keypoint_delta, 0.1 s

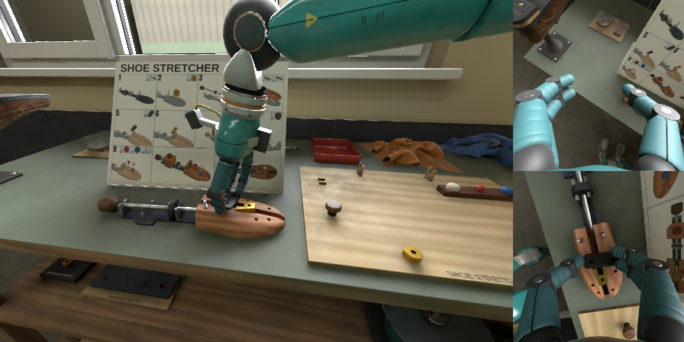R -50 197 285, -21 98 6, 27 0 96, 41, tips 0 -29 145, 12 26 146, -12 32 147. L -395 -6 263, -23 79 58, 93 0 37, 69, tips 0 44 145, 12 -43 147, -12 -43 147. Base. Head -7 28. Camera 253, 0 46 89, 100 0 0

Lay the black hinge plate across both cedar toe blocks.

R499491500504500517495500484t500509498i500495499m500489498 L500500500504500502496500499i500500500m500500500 E500500
